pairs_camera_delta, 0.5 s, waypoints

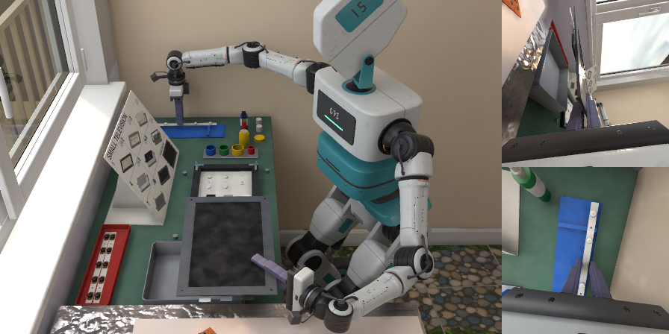R -284 -190 2296, 1 82 58, -2 -58 82, 22. L 17 244 1473, -72 -40 57, -1 -82 -58, 7. Base. Camera 1949, -1 -82 -58

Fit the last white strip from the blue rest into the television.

R: position x=+0 y=+10 z=+9 rotation rx=+0.3 ry=+0.2 rz=+0.4 grip=-22 | L: position x=-1 y=-1 z=-1 rotation rx=+0.9 ry=-0.6 rz=+0.8 grip=-7 | base forward=+0 left=+0 turn_left=+0.0
